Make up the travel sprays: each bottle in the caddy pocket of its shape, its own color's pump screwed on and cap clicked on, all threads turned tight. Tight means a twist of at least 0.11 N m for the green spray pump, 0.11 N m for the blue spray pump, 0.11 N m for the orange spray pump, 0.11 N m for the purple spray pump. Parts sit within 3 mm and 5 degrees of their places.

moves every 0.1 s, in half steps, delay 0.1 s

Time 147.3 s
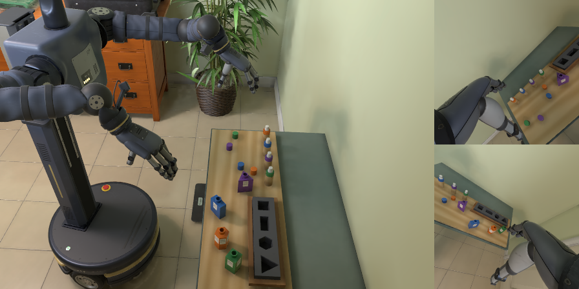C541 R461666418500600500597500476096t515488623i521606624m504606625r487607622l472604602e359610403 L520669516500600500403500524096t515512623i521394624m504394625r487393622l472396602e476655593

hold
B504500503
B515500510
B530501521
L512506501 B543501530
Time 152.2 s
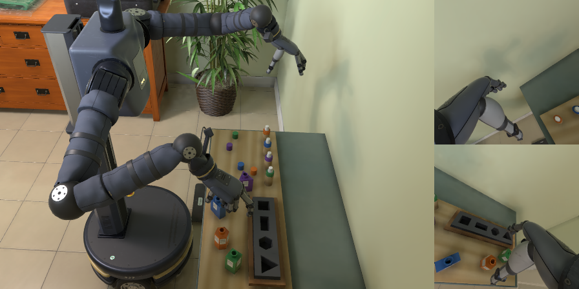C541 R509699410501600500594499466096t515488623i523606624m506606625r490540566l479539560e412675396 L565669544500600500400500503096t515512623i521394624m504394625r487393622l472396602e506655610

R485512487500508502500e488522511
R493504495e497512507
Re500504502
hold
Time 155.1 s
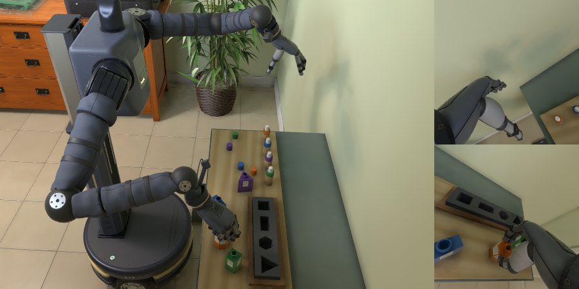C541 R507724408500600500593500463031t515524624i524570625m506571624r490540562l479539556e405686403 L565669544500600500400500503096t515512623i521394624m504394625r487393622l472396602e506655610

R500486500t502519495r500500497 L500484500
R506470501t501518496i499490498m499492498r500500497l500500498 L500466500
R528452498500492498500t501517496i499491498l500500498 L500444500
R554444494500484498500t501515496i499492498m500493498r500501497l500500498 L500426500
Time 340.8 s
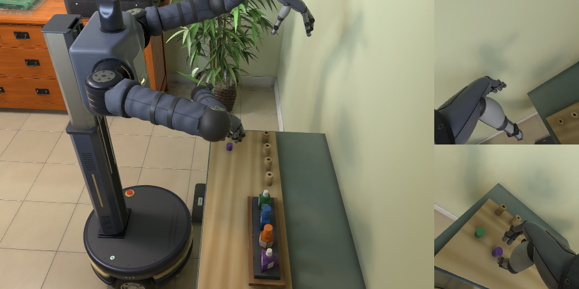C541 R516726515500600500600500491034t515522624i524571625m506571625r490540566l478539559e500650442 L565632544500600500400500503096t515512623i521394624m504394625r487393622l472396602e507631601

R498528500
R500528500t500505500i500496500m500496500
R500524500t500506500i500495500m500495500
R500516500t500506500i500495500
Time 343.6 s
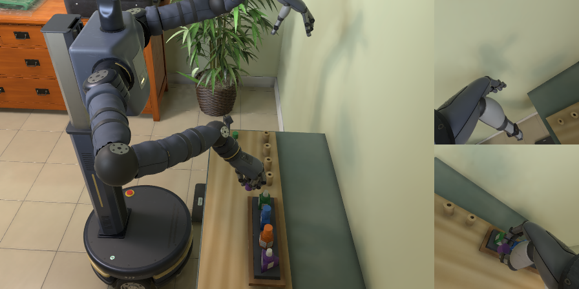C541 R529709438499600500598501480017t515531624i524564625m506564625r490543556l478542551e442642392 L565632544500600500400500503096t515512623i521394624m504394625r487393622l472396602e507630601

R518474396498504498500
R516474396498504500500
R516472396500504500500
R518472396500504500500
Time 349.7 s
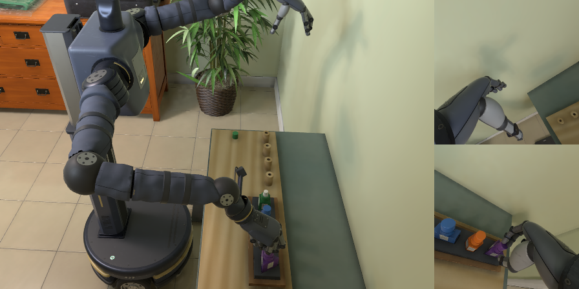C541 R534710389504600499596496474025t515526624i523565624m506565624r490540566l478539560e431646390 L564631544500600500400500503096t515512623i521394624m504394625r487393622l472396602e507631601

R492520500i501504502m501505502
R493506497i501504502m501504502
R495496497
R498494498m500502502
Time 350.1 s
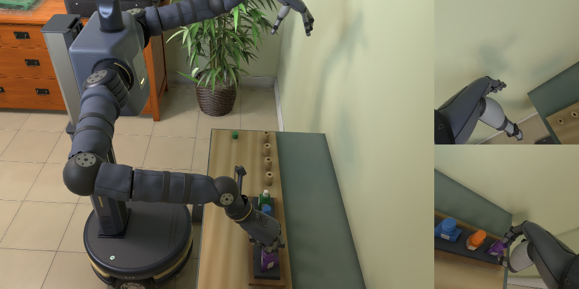C541 R534710389501600499596499474028t515526624i524568626m507569626r490540566l478539560e431646390 L565632544500600500400500503096t515512623i521394624m504394625r487393622l472396602e507631601

R500496500
Ri500499499m499499499
Ri500498499m499498498
R500498502
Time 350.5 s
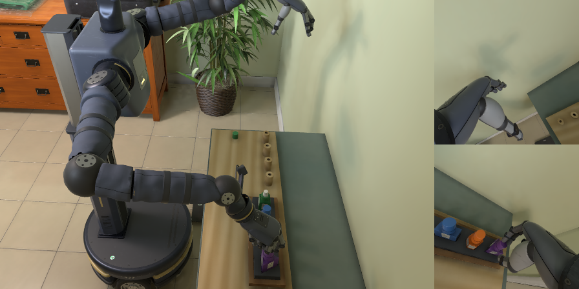C541 R533709389500600500597500474029t515526624i524569626m506569626r490540566l478539560e431646390 L565632544500600500400500503096t515512623i521394624m504394625r487393622l472396602e507630601

R499484504m500499500
R499470515500498500500t500497500i500503500m500503500
R496474548500492500500
R493484581500488500500t500497500
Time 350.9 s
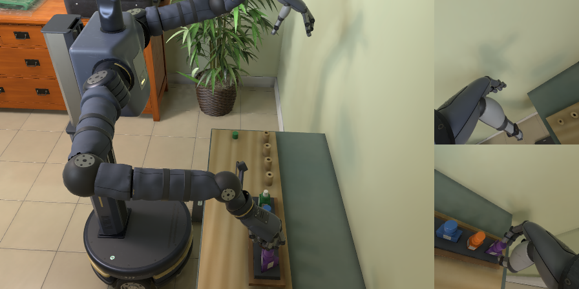C541 R533705392500600500597500475030t515524624i524570625m506570625r490540566l478539560e430646390 L565632544500600500400500503096t515512623i521394624m504394625r487393622l472396602e507631601

R493500598500486500500
R492514602500486502500
R492518606500486500500
R494518606502484500500
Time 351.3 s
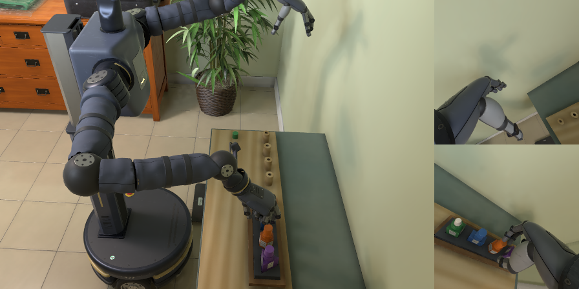C541 R531706413500600499599500485034t515522624i524571625m506571625r490540566l478539560e433645391 L565632544500600500400500503096t515512623i521394624m504394625r487393622l472396602e507631601

R492518606502484500500
R492518606500486500500e545486509
R492518606500486500500
R492518606500484500500
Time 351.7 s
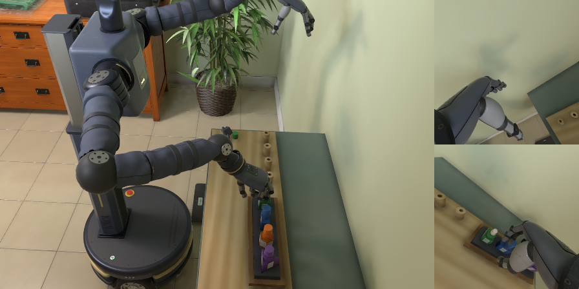C541 R530709437500600499600500497034t515522624i524571625m506571625r490540566l478539560e442643392 L565632544500600500400500503096t515512623i521394624m504394625r487393622l472396602e507630601

R492520604500484502500
R492518604502486502500e571490523
R492518606502486500500
R492516606500484500500
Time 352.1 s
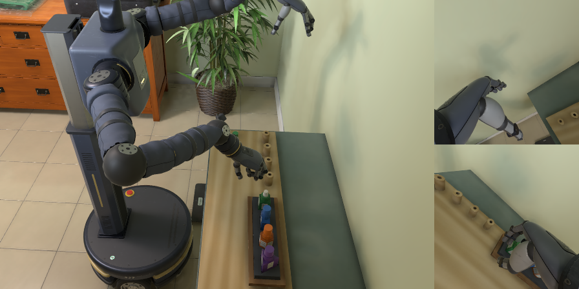C541 R528714460500600500600500508034t515522624i524571625m506571625r490540566l478539560e458642398 L565632544500600500400500503096t515512623i521394624m504394625r487393622l472396602e507630601

R492518604500484500500
R492518606500486500500e582504550
R492516606500486500500e585504561
R494516604500486500500e578508565 Le502504498
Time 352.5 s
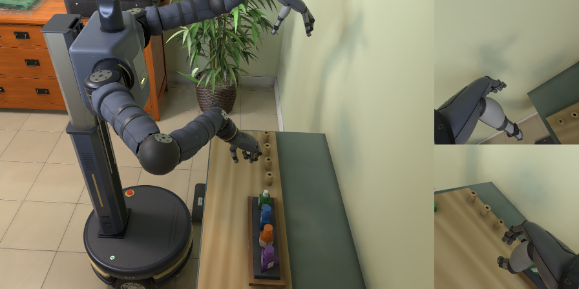C541 R526718484499600500598501520034t515522624i524571625m506571625r490540566l478539560e477643409 L565632544500600500400500503096t515512623i521394624m504394625r487393622l472396602e507630601

R494518604502486500500e572514566
R492518604502484500500e567518573
R492516606500484500500e567518582
R492518604500486500500e560516587
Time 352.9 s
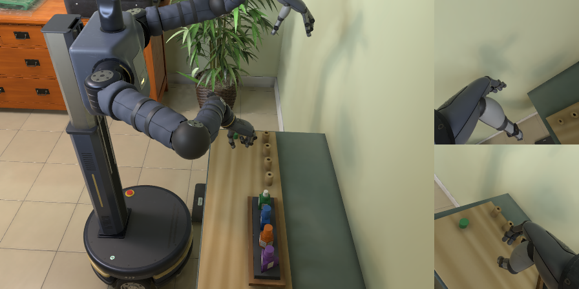C541 R524721507500600500595500531034t515522624i524571625m506571625r490540566l478539560e492646426 L565632544500600500400500503096t515512623i521394624m504394625r487393622l472396602e507631601

R492518602500486500500
R492514594502486500500
R495510571502490500500
R498508546500494500500
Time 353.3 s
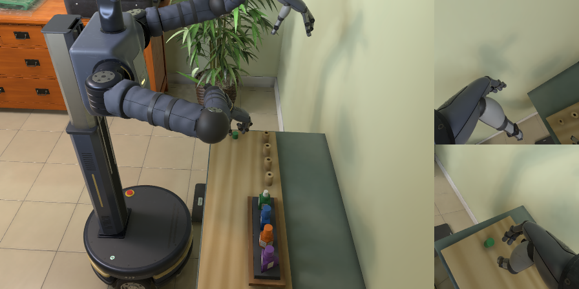C541 R523725529499600500591501541034t515522624i524571625m506571625r490540566l478539560e501650443 L565632544500600500400500503096t515512623i521394624m504394625r487393622l472396602e507631600

R498504521
hold
R500500500
hold
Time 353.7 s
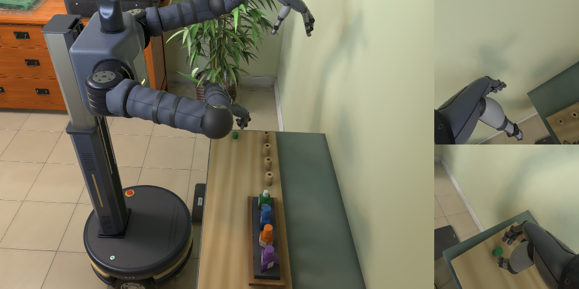C541 R522726533499600500591501542034t515522624i524571625m506571625r490540566l478539560e502651445 L565632544500600500400500503096t515512623i521394624m504394625r487393622l472396602e507631600

hold
R500510498502498498500
R500520498e500506498
R500526498e499514506
R500528500t500504500i500495500m500496500e499520506
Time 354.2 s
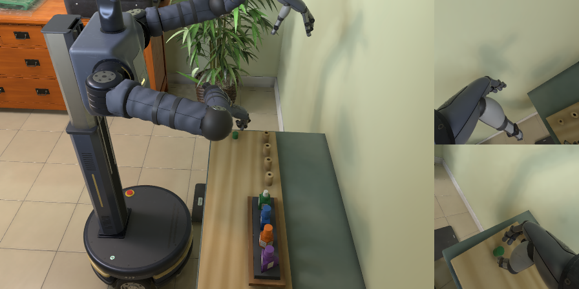C541 R522729533500600501590499543034t515522624i524571625m506571625r490540566l478539560e502653445 L565632544500600500400500503096t515512623i521394624m504394625r487393622l472396602e507631601

R500524500t500505500m500495500e499518504
R500516500t500505500i500494500e500508502
R500508500t500504500i500495500m500495500e500504502
R500506498t500504500
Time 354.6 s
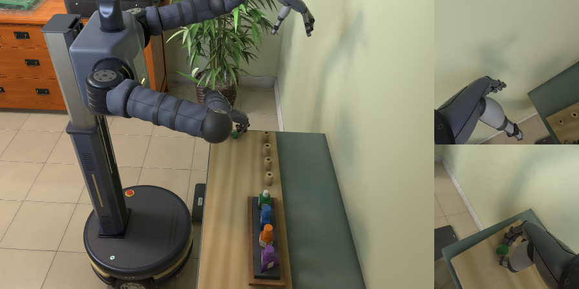C541 R523733533500600501590500543024t515527624i524565626m506567625r490540566l478539560e502656446 L565632544500600500400500503096t515512623i521394624m504394625r487393622l472396602e507631601

Rt500502500m500499500
Rt501512497i499493498m500495498r500500498l500501498
Rt502521493i498489496m500490496r500500497l501500497
Rm500491496l501501497
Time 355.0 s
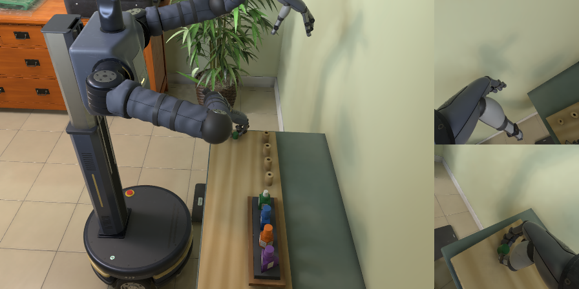C541 R522734533500600501590499543017t515531624i524562625m506563625r490540565l478539559e501656446 L565632544500600500400500503096t515512623i521394624m504394625r487393622l472396602e507631600

R500498500t501516495i499490497m500492497r500500497l501501497
R502488491500502500500t501514496i499492498m500493498r500500497
R503476477t500512496m500494498l500500498
R509468449500504500500t500511497i498493498m500495498r500500497l500500498
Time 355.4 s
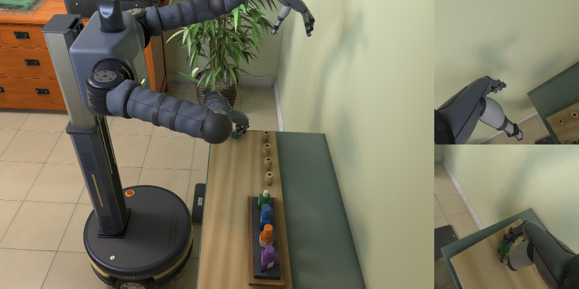C541 R523733532500600501590500543016t516531624i524562625m506563625r490540561l479540556e501655445 L565632544500600500400500503096t515512623i521394624m504394625r487393622l472396602e507631600

R515466421500506500500t500509498i499495499m500496499l500500498e471464431
R518468404500508500500t501507498m500497499r500501497l500501498e460460421
R517468400500508500500i499496499l500501498
R519468400500508500500t500505499i499497499m500498499
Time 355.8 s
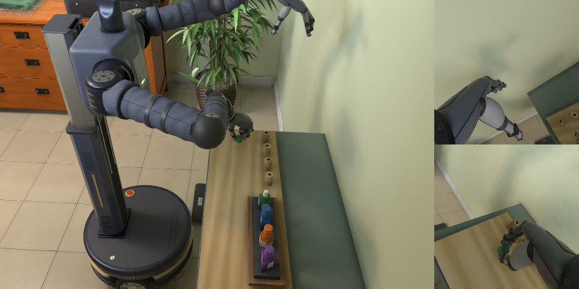C541 R526725513501600500593499538017t515530624i524562626m506563625r490540558l478541553e492647426 L565632544500600500400500503096t515512623i521394624m504394625r487393622l472396602e507631600

R519468400500508500500t500504499r499502500
R519468400498508500500l500500501e436468432
R519468400498508500500r500501502e436468442
R519468400500508500500e430476444
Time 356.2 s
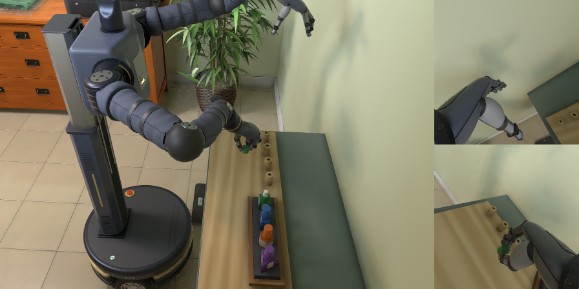C541 R531718491501600500595499532018t515529624i524562626m506563625r490542558l478541552e478640410 L565632544500600500400500503096t515512623i521394624m504394625r487393622l472396602e507631601

R519470400500508500500t500505499e430482450
R521468399500508500500t500506499
R521468399500508502500r500500499
R519468400498508500500t501506499
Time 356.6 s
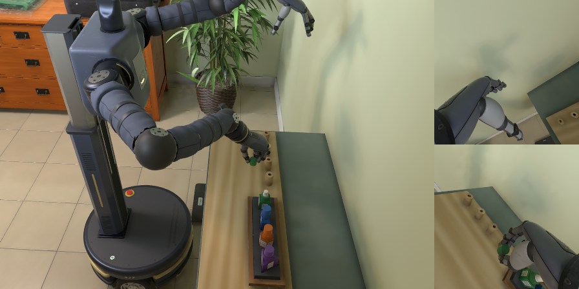C541 R535711468501600501596499526018t515530624i524562626m506563625r490542559l478541553e462638400 L565632544500600500400500503096t515512623i521394624m504394625r487393622l472396602e507631601

R519470400498506500500
R517474402500506500500e451498480
R517482410500508500500t500504499i500498499m500499500r500500501l501499501
R513500438
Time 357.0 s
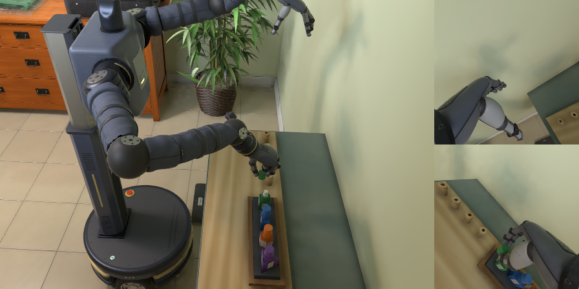C541 R540705446500600501598499521018t515530624i524562626m506563625r490542558l478541553e451638395 L565632544500600500400500503096t515512623i521394624m504394625r487393622l472396602e507631601

R507516466498502500500t500503499
R503514487r500499501l500500501
R502506498t500505499i499497499m500498499
Rt501507498i499496499m500497498
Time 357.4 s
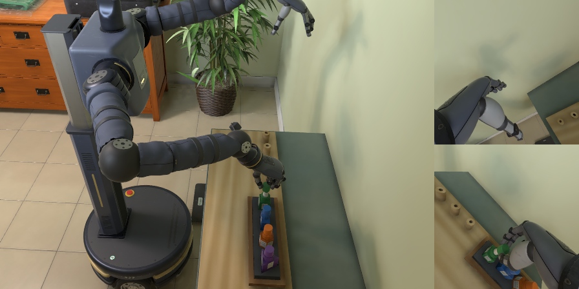C541 R541707439500600500598500519019t515529624i524562625m506564625r490541560l479540554e450639395 L565632544500600500400500503096t515512623i521394624m504394625r487393622l472396602e507631601

Rt501508498r500501498l500501498
Rt501509498i499495499m500497499
R500504502t501509498m500496499r500501497
R500508502500500502500t501510498l500501498
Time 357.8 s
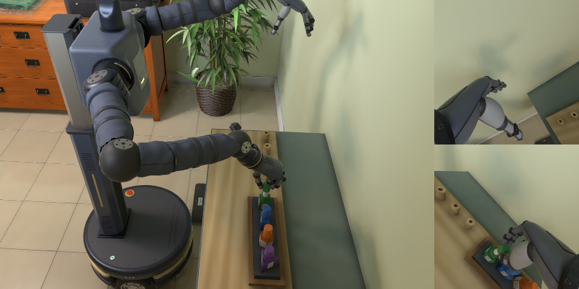C541 R541707440500600500598500519017t516530624i524562625m506563625r490542558l478541553e450639395 L565632544500600500400500503096t515512623i521394624m504394625r487393622l472396602e507631601

R500510502t501509498r499501498
R500512502498500502500t500508498
R500514500t500506498i499496499m500497499
R500516498t500504499i500497499m500498500r500500501l501499501
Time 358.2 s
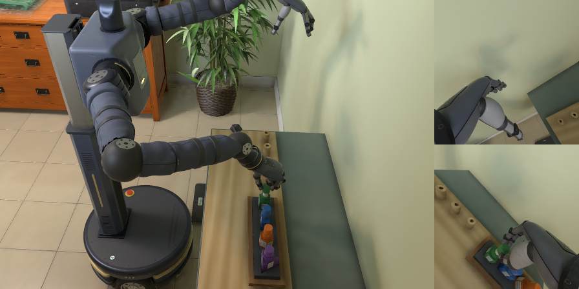C541 R541710440498600499598502519017t516531624i524562626m506563625r490543556l478542551e452639395 L565632544500600500400500503096t515512623i521394624m504394625r487393622l472396602e507631601

R500516500t500504499
R500514500t500503499i500498499m500499499
R500510500t500501500i499499500m500499500l500501500
Rt500499500i499501500m500501500r500500499
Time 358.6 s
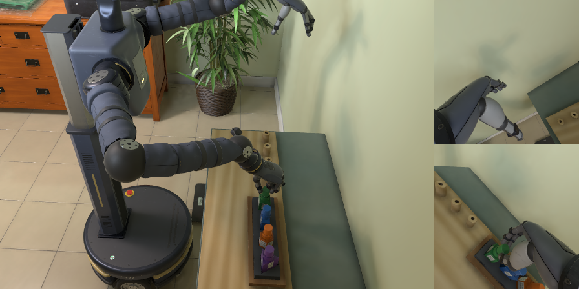C541 R541713440498600499598502519018t515529624i524562625m506563625r490543557l478541552e453640396 L565632544500600500400500503096t515512623i521394624m504394625r487393622l472396602e507631601

Rt500498500i500503500m500502500l500501499
R498500500t500497500i500504500m500504500l500500499
R500496500
R500488500t500499500i500503500r500499502l500499502
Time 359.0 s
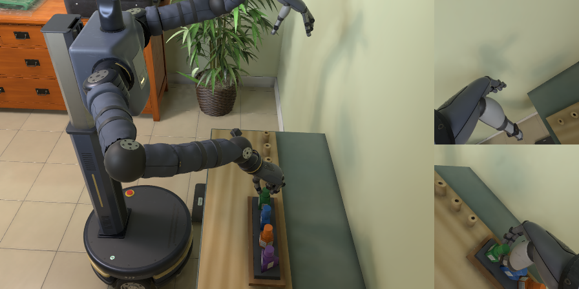C541 R541713440498600499598502519024t515527624i524566625m507566625r490543556l478542551e453640395 L565632544500600500400500503096t515512623i521394624m504394625r487393622l472396602e507631601

R500480500502500498500r500497503
R496478501r500498506l501498505
R489482498502500498500r500500504l501499503
R483488496r500500503l501498504
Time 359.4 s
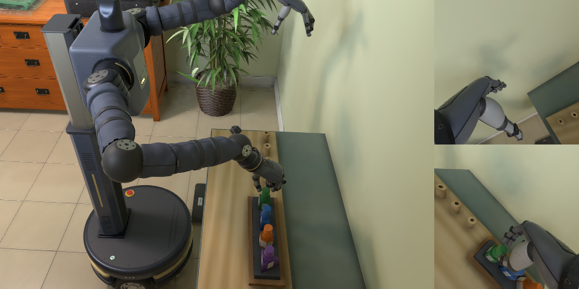C541 R541709440500600500598500519026t515526624i524568625m507568625r490540561l478540555e450640395 L565632544500600500400500503096t515512623i521394624m504394625r487393622l472396602e507631601

R478496494r500500502l501498503
R479502496r500499503
R487508499r500500502l500500502
R496514499r500500502
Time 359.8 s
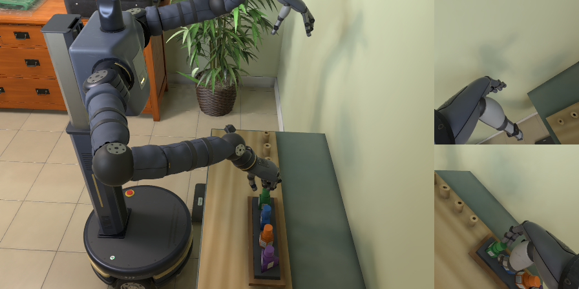C541 R536709439500600500598500519026t515526624i524568625m507568625r490540564l479538558e446641393 L565632544500600500400500503096t515512623i521394624m504394625r487393622l472396602e507631601

R500516500
R498522500
R498526498m500502501
R497530497i500502501
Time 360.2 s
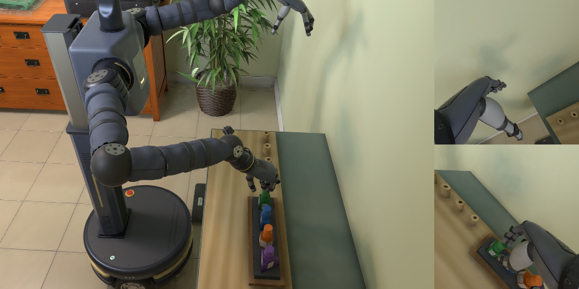C541 R537710439502600501598498520025t515526624i523566625m506566624r490540566l479539559e446641393 L564632544500600500400500503096t515512623i521394624m504394625r487393622l472396602e507631601

R497530497i500503501
R495530497m500504502
R495524497i501504502m500505503
R495514495i501505502
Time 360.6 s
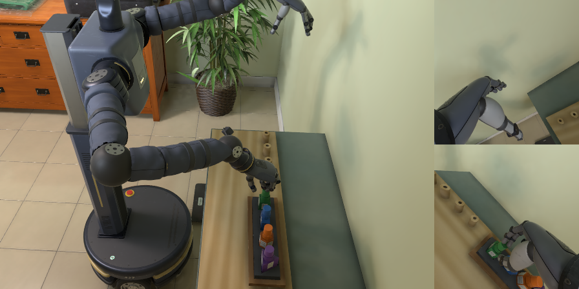C541 R537710439503600501598497520024t515526624i523565624m506565624r490540566l479539559e446642393 L564632544500600500400500503096t515512623i521394624m504394625r487393622l472396602e507631601

R495504497m501506503
R498496498i501504501
R500496500
Ri500501500
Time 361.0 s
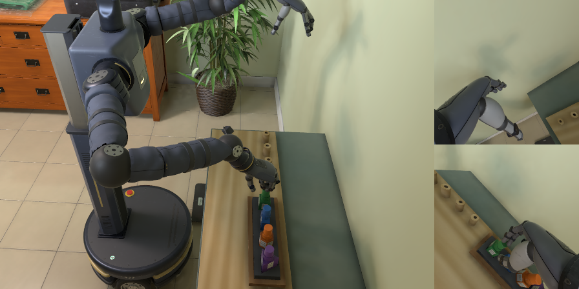C541 R536709439501600501598499519029t515526624i524570626m507570626r490540566l479539559e445641393 L565632544500600500400500503096t515512623i521394624m504394625r487393622l472396602e507631601

Ri500498499m500501500
hold
Rm500498499
Rm500497499
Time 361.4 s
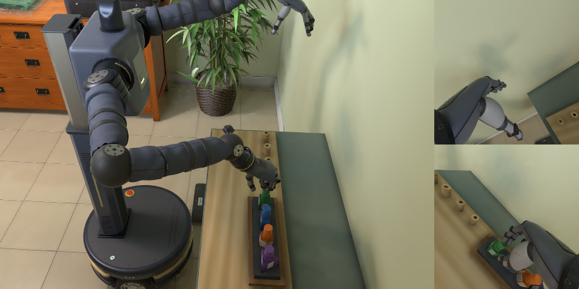C541 R536709439500600500598500519028t515526624i524568625m507570626r490540566l479539559e446641393 L565632544500600500400500503096t515512623i521394624m504394625r487393622l472396602e507631601

R500498498
R502500498498500500500
R502504500
R500512500
R500520500
